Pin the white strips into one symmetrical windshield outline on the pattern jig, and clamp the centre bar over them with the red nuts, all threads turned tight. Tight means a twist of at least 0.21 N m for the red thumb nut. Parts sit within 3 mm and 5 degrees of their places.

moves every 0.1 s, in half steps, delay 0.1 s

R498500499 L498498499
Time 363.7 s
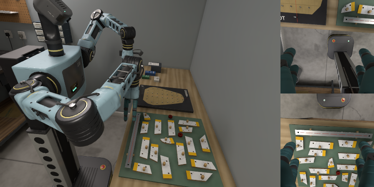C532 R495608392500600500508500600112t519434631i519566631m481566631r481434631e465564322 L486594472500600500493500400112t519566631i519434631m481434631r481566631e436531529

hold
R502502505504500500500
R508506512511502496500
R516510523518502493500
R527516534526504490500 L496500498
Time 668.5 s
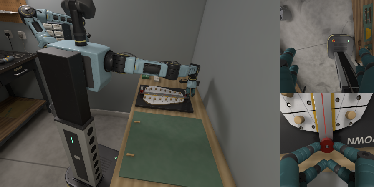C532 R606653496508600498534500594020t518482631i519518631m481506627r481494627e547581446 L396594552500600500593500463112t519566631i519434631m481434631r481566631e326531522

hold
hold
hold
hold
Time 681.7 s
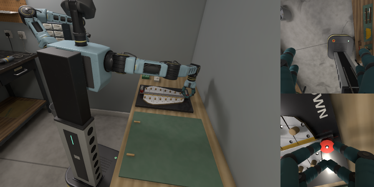C532 R599653495495600494579500438019t518482630i519518630m481505626r481495626e547582447 L396594552500600500593500463112t519566631i519434631m481434631r481566631e326531522

R485498515500642500500
R490498517500642500500
R494498519500644500500
R498498519500644500500
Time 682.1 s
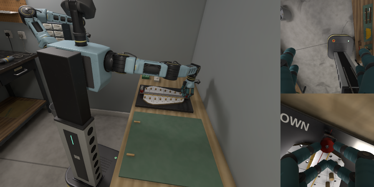C532 R597653498492600499507500400019t518482630i519518630m481505626r481495626e547582446 L396594552500600500593500463112t519566631i519434631m481434631r481566631e326531522

R501498518500642500500
R506498516500642500500
R509498515500642500500e501494503
R512498512500644500500
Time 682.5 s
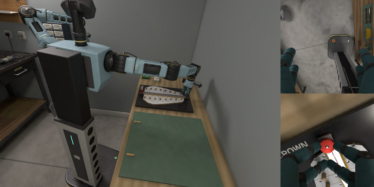C532 R599653501494600505431500428019t518482630i519518630m481505626r481495626e547582446 L396594552500600500593500463112t519566631i519434631m481434631r481566631e326531521

R514498508500644500500
R515498505500642500500
R517498501500642500500
R517498497500642500500
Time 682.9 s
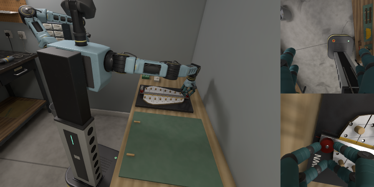C532 R601653502499600508400499493019t518482630i519518630m481505626r481495626e547581446 L396594552500600500593500463112t519566631i519434631m481434631r481566631e326531522

R517498492501642498500
R513498490501632498500
R511498490501618498500
R507498490500596500500
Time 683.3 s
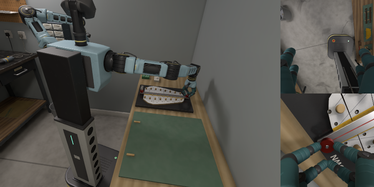C532 R605653501506600506432500573019t518482630i519518630m481505626r481495626e547581446 L396594552500600500593500463112t519566631i519434631m481434631r481566631e326531522

R504498491500574500500
R501498494500546500500t501521491i499467482m500481488r500518488
hold
R498498499500508500500
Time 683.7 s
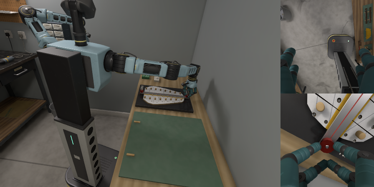C532 R606653500507600504459500591019t518482630i519518630m481505626r481495626e547581446 L396594552500600500593500463112t519566631i519434631m481434631r481566631e326531522

hold
hold
hold
R499498493500544500500
R501498487500580500500
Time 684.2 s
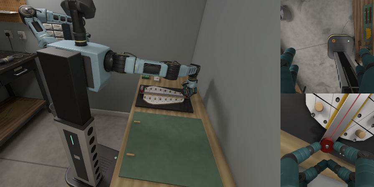C532 R606653500507600503461500592019t518482630i519518630m481505626r481495626e547582446 L396594552500600500593500463112t519566631i519434631m481434631r481566631e326531522

R500498489501576498500
R499498493501544498500
hold
R498498499500506500500
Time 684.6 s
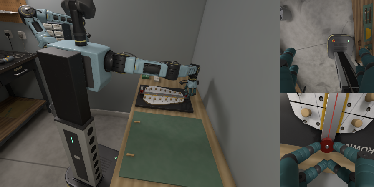C532 R606653498509600501496500600020t518482630i519518630m481505626r481495626e547581446 L396594552500600500593500463112t519566631i519434631m481434631r481566631e326531522

hold
hold
hold
R497498492500544500500
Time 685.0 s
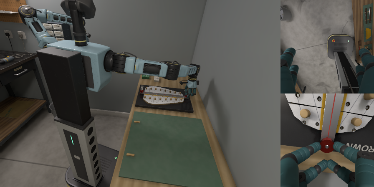C532 R606653498508600501497500600020t518482630i519518630m481505626r481495626e547582446 L396594552500600500593500463112t519566631i519434631m481434631r481566631e326531522

R497498488500580500500
R497498488500576500500
R497498492500546500500
R497498497
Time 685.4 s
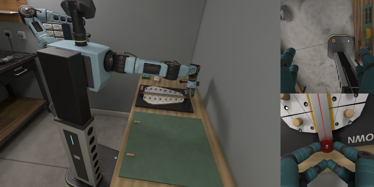C532 R606653497508600498533500594020t518482630i519518630m481505626r481495626e547582446 L396594552500600500593500463112t519566631i519434631m481434631r481566631e326531522

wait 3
Rt501511496i499482493m500490495r500510495
Rt500499500i500499500m500501500r500501500
Rt500498500i500502500m500502500r500498500
Rt500496500i500504500m500504500r500496500
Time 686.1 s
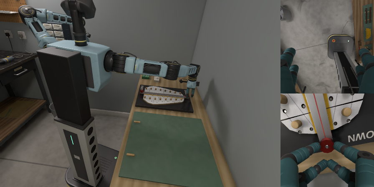C532 R606653496508600497535500594023t518480630i519519631m481507627r481494627e547582446 L396594552500600500593500463112t519566631i519434631m481434631r481566631e326531522

Rt500494500i500506500m500511502r500488502
Rt501493501i500507500m500513503r500486503
Rt501497500i500504500m500513503r500486503
Rt501500500i500501500m500509502r500490502
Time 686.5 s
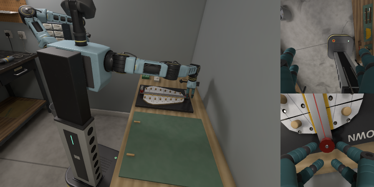C532 R606653496508600497535500594035t518474631i519525631m481517629r481483629e547582446 L396594552500600500593500463112t519566631i519434631m481434631r481566631e326531522

Rt500501500m500506501
R496496498500498500500m500504501r500496501
R498496499500494500500
R497498501500486500500
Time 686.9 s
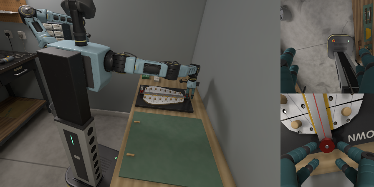C532 R606653496508600497535500594035t518474631i519525631m481524631r481476631e547582446 L396594552500600500593500463112t519566631i519434631m481434631r481566631e326531522

R498498504501470498500
R499496508501446498500e502492501
R498494510500416500500
R496494514500388500500
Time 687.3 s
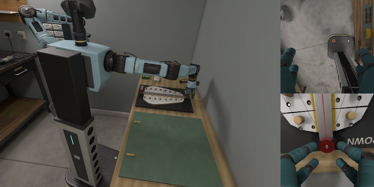C532 R606653498508600499514500599035t518474631i519525631m481525631r481475631e547581446 L396594552500600500593500463112t519566631i519434631m481434631r481566631e326531522

R493494516500368500500
R490494517500358500500
R486496516500354500500
R482498512500354500500
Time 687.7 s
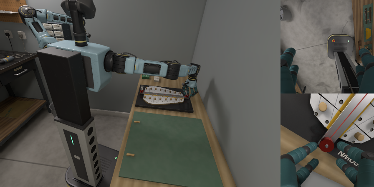C532 R605652501506600505434500575035t518474631i519525631m481525631r481475631e547581446 L396594552500600500593500463112t519566631i519434631m481434631r481566631e326531521

R479498508500354500500
R478498505500354500500
R479496502503368499500
R483498499502392501500
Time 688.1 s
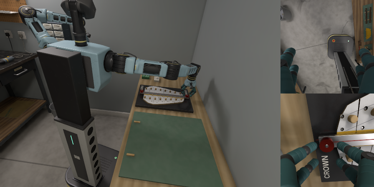C532 R602652502500600508400500510035t518474631i519525631m481525631r481475631e547581446 L396594552500600500593500463112t519566631i519434631m481434631r481566631e326531521

R486498496500426500500
R492498499500458500500
hold
R496498498
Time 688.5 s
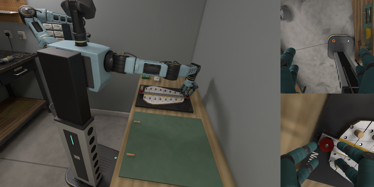C532 R600652502497600508406499467035t518474631i519525631m481525631r481475631e547582446 L396594552500600500593500463112t519566631i519434631m481434631r481566631e326531521

hold
hold
R498500499501502498500t500505500i500495500m500495500r500505500
R498504499t500511500i500489500m500488500r500511500
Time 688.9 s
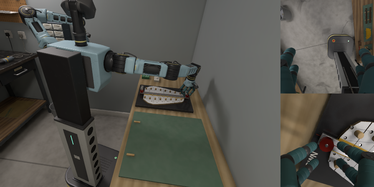C532 R600653502497600508406500467033t518475631i519525631m481525631r481475631e547582446 L396594552500600500593500463112t519566631i519434631m481434631r481566631e326531521

Rt500511500i500489500r500512500
R498500499500502500500t500501499i500497499m500497499r500503499
R496500498t500509496i500485494m500488494r500512494
Rt500517492i500473487m500478488r500522488
